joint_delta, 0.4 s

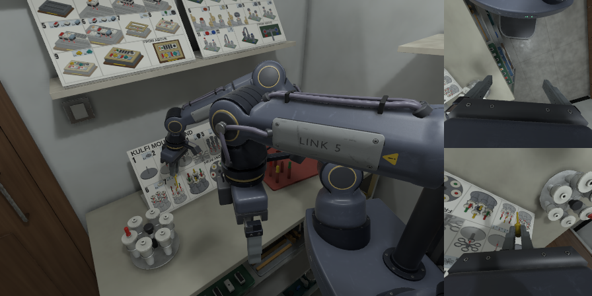R joints 21 32 9 75 -33 57 27, 572 -418 212, 22 -13 -97, 49 87 0, 11. L joints -41 20 0 86 -15 88 43, 377 24 376, 0 0 -100, 0 100 0, 110. Torso joints 586. Base. Camera 424 317 727, -5 -86 -51, -99 11 -9

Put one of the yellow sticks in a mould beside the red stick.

R373662490269483603561489 B500500500
